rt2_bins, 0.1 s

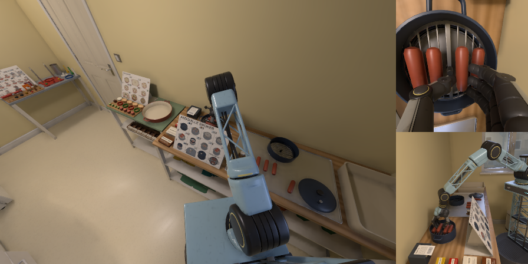R 906 -89 84, 16 -14 -98, 75 -63 21, 23, tips 0 -24 176, 30 21 178, 0 22 178, -30 20 177. Base. Camera 18 193 933, 66 -9 -74, -13 -99 0

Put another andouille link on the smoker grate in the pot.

0 127 129 129 128 128 128 241 128 124 129 128 129 129 128 129 129 128 128 128 128 128 128
